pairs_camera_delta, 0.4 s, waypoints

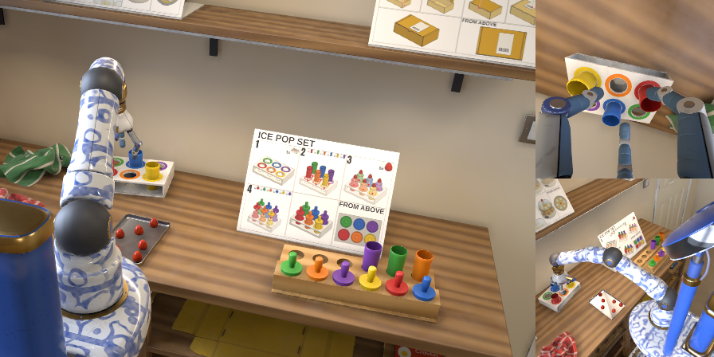R -445 -82 1768, -4 79 61, -93 -26 27, 68, tips 0 -42 147, 36 22 147, -36 21 146. Base. Camera 957, 8 -87 -48

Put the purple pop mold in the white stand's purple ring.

position x=+134 y=+38 z=-51 rotation rx=+0.2 ry=+4.6 rz=-0.5 grip=+1 thumb thumb_x=+0 thumb_y=+0 thumb_z=+0 index index_x=+0 index_y=+0 index_z=+0 middle middle_x=+0 middle_y=+0 middle_z=+0 | base forward=+0 left=+0 turn_left=+0.0
